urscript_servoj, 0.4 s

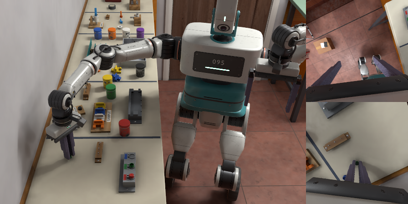R joints 103 45 -113 41 -73 87 -74, 576 -495 21, 0 0 -100, 93 -38 0, 13. L joints 149 35 -118 93 136 -98 50, 397 190 264, 0 0 -100, 0 -100 0, 128. Torso joints 220. Base. Camera 1429 26 1008, -77 -18 -61, -24 97 2
servoj([1.7923, 0.7839, -1.9752, 0.7240, -1.2812, 1.5262, -1.2840]) # right
rq_move(229) # right
servoj([2.5952, 0.6132, -2.0640, 1.6268, 2.3690, -1.7183, 0.8642]) # left
rq_move(0) # left
set_torso([0.220])
set_base([0.000, 0.000, 0.0000])

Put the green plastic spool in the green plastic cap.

servoj([1.8435, 0.7627, -1.9708, 0.7207, -1.2856, 1.5875, -1.2219]) # right
rq_move(237) # right
servoj([2.5951, 0.6144, -2.0642, 1.6273, 2.3687, -1.7181, 0.8638]) # left
